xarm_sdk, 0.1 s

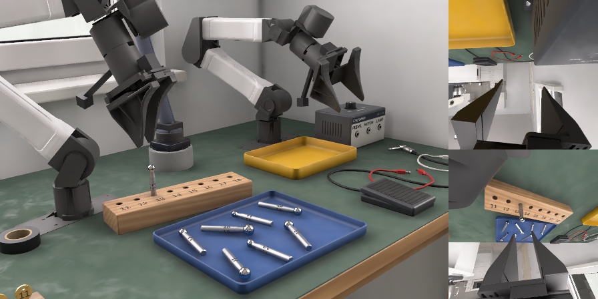R 170 -219 139, 47 14 -87, -29 96 0, 31. L 284 305 126, 85 -13 -50, 27 94 21, 75. Camera 831 -766 357, -63 72 -28, 76 65 -3
right.set_servo_cartesian([169.5, -219.0, 139.0, -180.0, 29.4, -163.3])
right.set_gripper_position(353)
left.set_servo_cartesian([283.7, 305.1, 126.2, 157.2, 57.0, 144.8])
left.set_gripper_position(850)

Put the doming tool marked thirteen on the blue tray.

right.set_servo_cartesian([167.1, -220.0, 133.0, -180.2, 29.6, -163.7])
